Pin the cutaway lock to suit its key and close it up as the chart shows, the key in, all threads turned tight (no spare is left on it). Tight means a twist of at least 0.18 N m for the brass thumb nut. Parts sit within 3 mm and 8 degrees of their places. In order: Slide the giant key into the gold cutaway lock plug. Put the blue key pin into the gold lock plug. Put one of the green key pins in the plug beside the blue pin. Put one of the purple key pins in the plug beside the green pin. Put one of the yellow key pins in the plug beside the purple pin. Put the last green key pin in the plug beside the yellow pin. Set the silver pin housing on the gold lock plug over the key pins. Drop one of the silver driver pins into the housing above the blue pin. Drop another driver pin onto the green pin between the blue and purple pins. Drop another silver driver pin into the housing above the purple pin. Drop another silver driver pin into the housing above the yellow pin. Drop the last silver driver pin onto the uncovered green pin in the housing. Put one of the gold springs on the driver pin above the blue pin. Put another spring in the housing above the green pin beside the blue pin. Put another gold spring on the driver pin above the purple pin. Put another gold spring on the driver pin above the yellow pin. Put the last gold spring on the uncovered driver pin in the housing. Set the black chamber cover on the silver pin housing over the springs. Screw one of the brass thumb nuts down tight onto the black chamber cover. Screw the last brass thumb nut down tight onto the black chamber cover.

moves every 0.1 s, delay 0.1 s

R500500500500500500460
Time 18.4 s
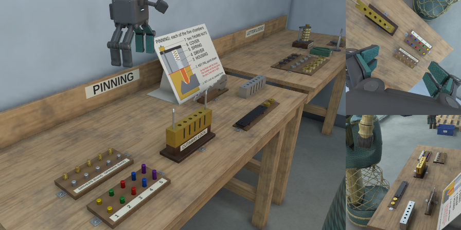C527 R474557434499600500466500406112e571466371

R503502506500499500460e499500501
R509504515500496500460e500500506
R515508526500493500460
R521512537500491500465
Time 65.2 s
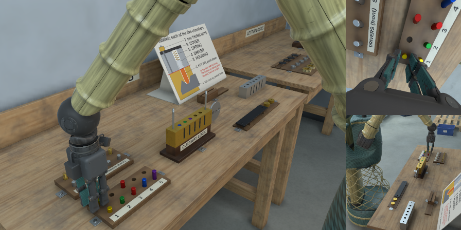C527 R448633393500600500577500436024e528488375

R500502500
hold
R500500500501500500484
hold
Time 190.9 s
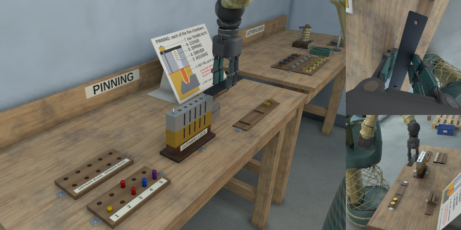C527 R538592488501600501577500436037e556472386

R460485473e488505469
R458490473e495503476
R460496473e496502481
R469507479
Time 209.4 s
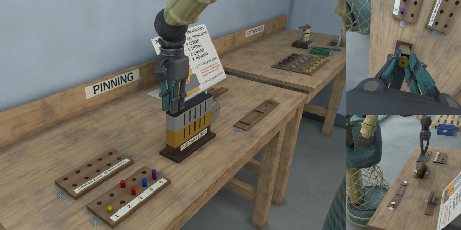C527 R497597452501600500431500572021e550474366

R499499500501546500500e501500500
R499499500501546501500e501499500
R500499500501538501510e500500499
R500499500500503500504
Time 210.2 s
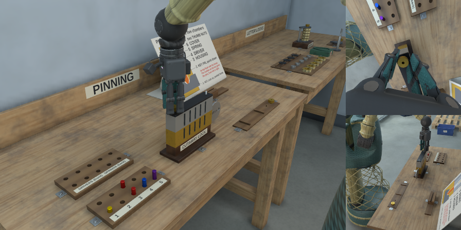C527 R497597452501600500462500593035e559470376

R499500500499446500500
R500500499499446500500e537497548
R501499500499446500500
R501499500499446500500
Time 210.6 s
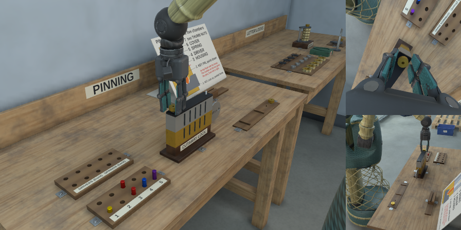C527 R497597452501600500406501533035e575467397

R500500499499446500500
R499500499499448500500e518505529
R500500500499450500500e505502509
R500500499500451500500e500500500
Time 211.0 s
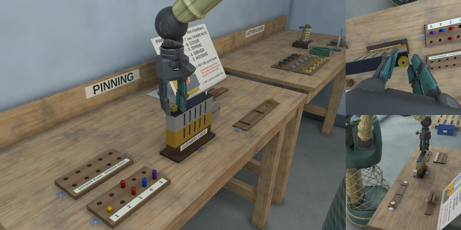C527 R497597452500600500412500453035e587469415

R500500499500451500500e500500499
R500500500499451500500e499500500
R500500500499451500500e499500500
R500500500500450500500e500499499
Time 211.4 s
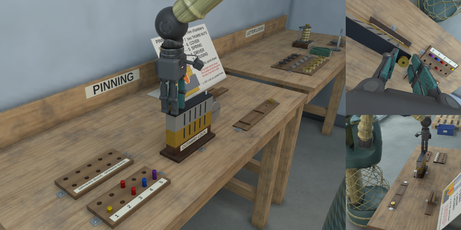C527 R497597452500600500468500405035e587469415

R500499499500450500500e500500499
R500499499499450500500e500500499
R500500500499451500500e499500499
R500500500500451500500e499500500
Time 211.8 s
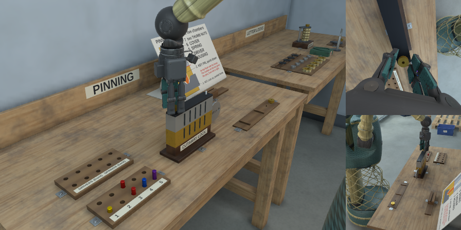C527 R497597452500600500533500406035e587469415

R500500499500450500500e500500500
R500500499500450500494e500500500
R500500500500451500500e500500499
R500499500499451500500e500500499
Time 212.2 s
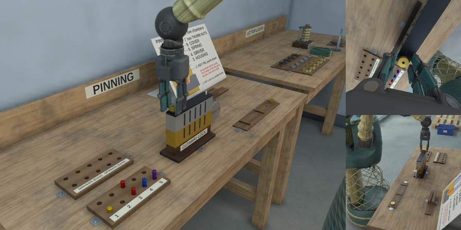C527 R497597452500600500593500463035e587469415

R500499500499464500500e500500500
R500500500500484500500
hold
hold
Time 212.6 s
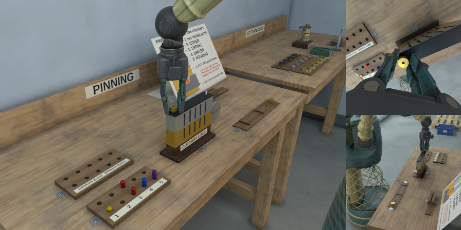C527 R497597452500600500599500514029e587469415

R500499499500504500485
R500499499500523500500
R500500499501544500500e473493459
R500500499501554500500
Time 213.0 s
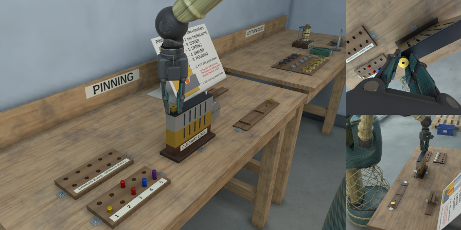C527 R497597452500600500600500500021e585468411

R500500499501555500500e464498449
R500500500501554499492
R500500500501554499500
R500500500501555499500e461509451
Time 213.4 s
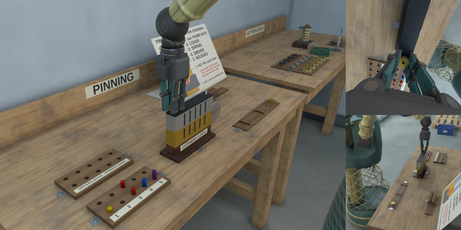C527 R497597452500600499575500434021e571467390

R500500500501554499500
R499500500501550499500
R499499500501547499500
R499499500501546499500e478511475
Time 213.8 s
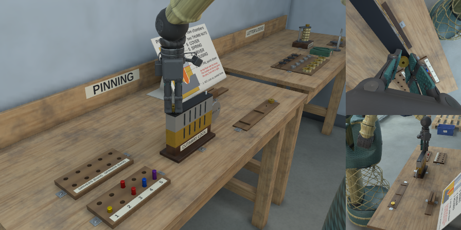C527 R497597452500600499493499400021e556472372

R499499500502545499500e490505488
R500499500501545500500e498501496
R500499500501545500500e501500500
R500499500501545500500e502499500
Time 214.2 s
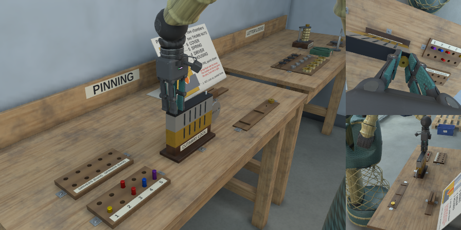C527 R497597452500600500430500429021e550475365

R499499500501545500500e502499501
R499499500501545500500e501500500
R499499500501545500500e499501498
R499499500501546500500e501499500
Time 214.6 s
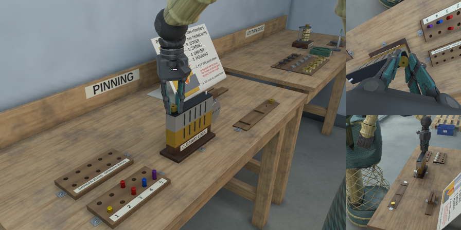C527 R497597452501600500402501481021e550475366

R499499500501545500500e501499500
R500499500501545501500e498501497
R499499500501545500500e501499500
R499499500501545500500e501500500
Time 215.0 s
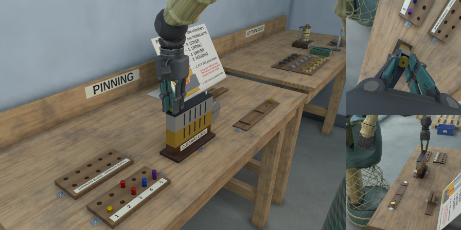C527 R497597452500600500417500556021e550475365

R500499500501545501500e503499502
R500499500501533500510e505497504
R500499500500495500504
R500499500499461501514
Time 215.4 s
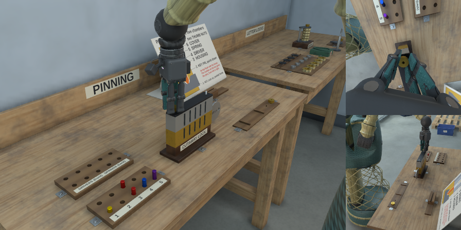C527 R497597452501600500465500594021e551474366

R501500500499447501500
R501500500500445500500
R499500499500445500500e538491546
R499499499499446500500
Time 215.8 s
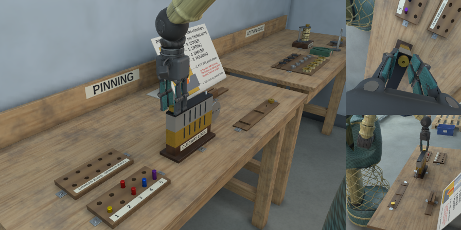C527 R497597452500600500413500549035e565468382

R501500501499446500500
R500500500499446500500
R500500499499446500500e533505550
R500499499500447500500e527507541
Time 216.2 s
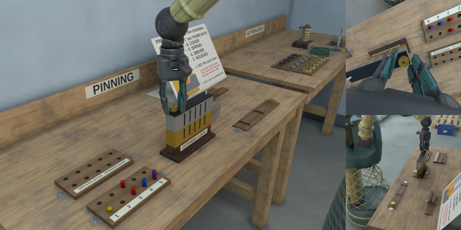C527 R497597452500600500405500468035e580467404

R500500500500449500500e513504521
R500500499499450500500e503501506
R499499498499450500500e500500500
R500500500500451500500e499500499
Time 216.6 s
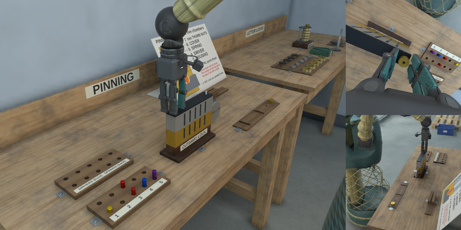C527 R497597452500600500457500410035e587469415

R501500501500451500500e499500499
R500500499499450499500e499500499
R500500499500450500500e499500499
R500500500500451500500e500500499
